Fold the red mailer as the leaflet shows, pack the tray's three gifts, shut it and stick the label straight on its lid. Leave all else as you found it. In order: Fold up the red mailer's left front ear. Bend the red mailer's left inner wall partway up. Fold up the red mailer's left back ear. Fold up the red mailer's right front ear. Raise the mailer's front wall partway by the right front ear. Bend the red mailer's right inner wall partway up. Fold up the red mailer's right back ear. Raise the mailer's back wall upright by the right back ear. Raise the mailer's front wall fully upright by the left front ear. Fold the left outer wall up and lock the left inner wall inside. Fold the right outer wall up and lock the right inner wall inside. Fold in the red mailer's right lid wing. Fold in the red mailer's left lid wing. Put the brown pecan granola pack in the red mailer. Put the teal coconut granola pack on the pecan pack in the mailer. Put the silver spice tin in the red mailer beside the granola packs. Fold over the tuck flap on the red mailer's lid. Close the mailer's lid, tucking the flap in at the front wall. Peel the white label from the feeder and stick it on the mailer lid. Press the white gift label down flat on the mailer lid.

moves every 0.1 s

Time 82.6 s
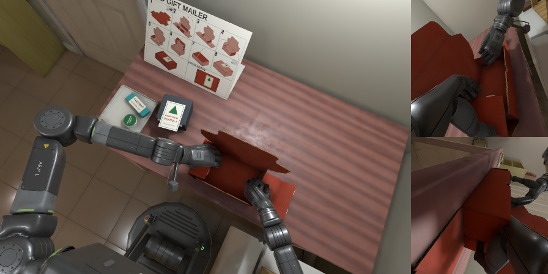C574 R548737276540547579411500545000t515537605i519551608m507545563r490543556l478541551e567686159 L496725289510599503401510497074t518504624i522412626m504419625r488418622l472417609e393666307

L509523509508516504500t501444490i499522498m500510498e515492501
L508523510507513502500t499437486i499520497m500510498e509499500
L508520509505507499500t497437486
L508518508t495443488i500503499m500503499
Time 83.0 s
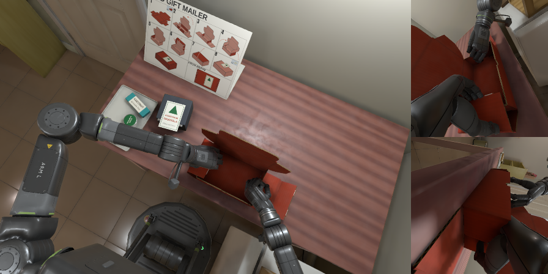C574 R548737276540547579411500545000t515537606i519551608m507545563r490543556l478541551e567686159 L496727290500599511401499515059t526503624i520432624m504426623r488420622l472418609e400660307

Lt493448491i500500501m500501500
Lt493451492i500498501
hold
Lt492453493r500504499
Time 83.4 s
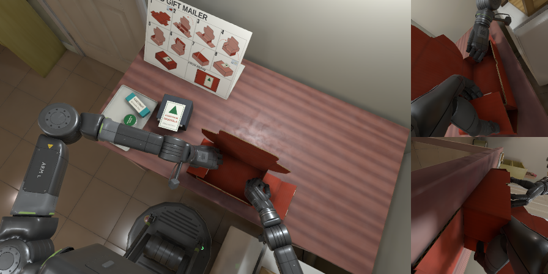C574 R548737276540547579411500545000t515537606i519551608m507545563r490543556l478541551e567686159 L496728290501599511401499515060t527502624i520430625m504425624r488420622l472418609e400660307

Lt492454494i500499500m500501500
L507507506499500493500t491459495i500497500m500499500
L504493504497499491500t491463497i500495501m500497501r500502500
L498480502495496489500t490469498i500493501m500496501r500501500
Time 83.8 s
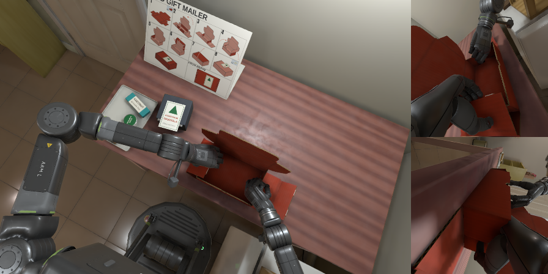C574 R548737276539547579411500545000t515537605i519551608m507545563r490543556l478541551e567686159 L497725290505600508401504514038t518478624i520425625m504424624r488422621l472418609e399661307

L487475501493490490500t497483498i500499500r500497500l500497500
L476475502493485492500t497514502i501497500m500497501r500498501l500500501
L472480504492483493500t498520502i500494500m500495501r500496501l500498500
L481489504494488496500t499514501i500494500r500497500
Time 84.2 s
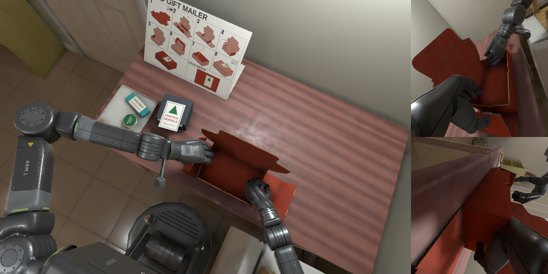C574 R548737276539547579411500545000t515537605i519551607m507545563r490543556l478541551e567687158 L488716291515599500401515492052t515487624i521420625m504419625r488419622l472416609e383661307

L493497503
hold
L502501502500500500500
hold
hold
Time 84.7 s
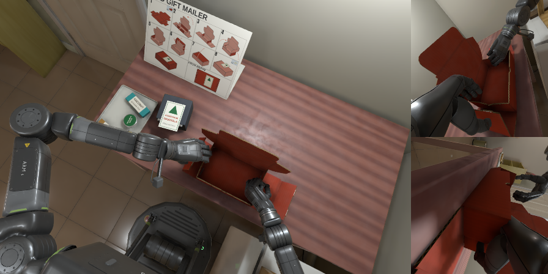C574 R548737276539547579411500545000t515537605i519551607m507545563r490543556l478541551e567687158 L487716291516599500402516490056t515489624i521418625m504418626r488417621l472415609e380662306

R501500502500500500500
hold
hold
hold
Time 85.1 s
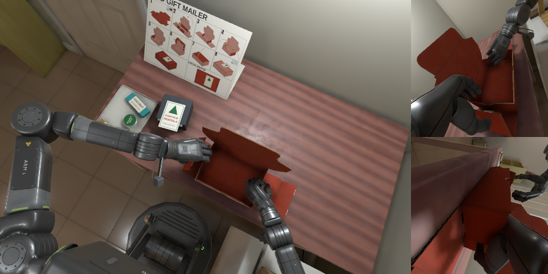C574 R548737277539548579411499545000t515537606i519550608m507545563r490543556l478541551e567686158 L488716291515599500402515490056t515489624i521418625m504418626r488417621l472415609e380662306

hold
hold
R500509500 L487498504496492499500
R502514500 L475496507491483498500
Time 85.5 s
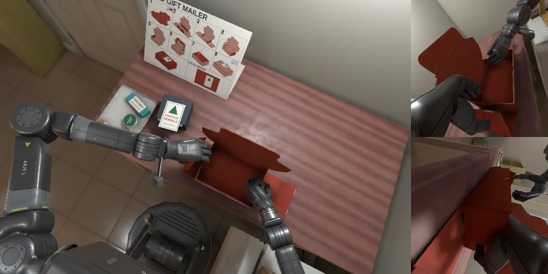C574 R548737277539548579411499545000t515537606i519550608m507545563r490543556l478541551e567686158 L487716291516599499402515489056t515489624i521418625m504418626r488417621l472415609e378662306

R502515499499500499500 L470497508490480498500
R501515500 L473500508491482499500
L476502508491483499500
L478503508491483499500
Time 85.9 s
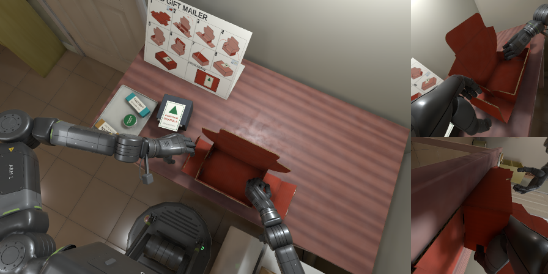C574 R548737277539548579411499545000t515537606i519551608m507545563r490543556l478541551e567685159 L474715294520597490410514458056t515489624i521418625m504418626r488417621l472415609e365665302

L479505508491483499500
L481508507492483499500
L483514506492483499500
L485521504492483499500e487509492
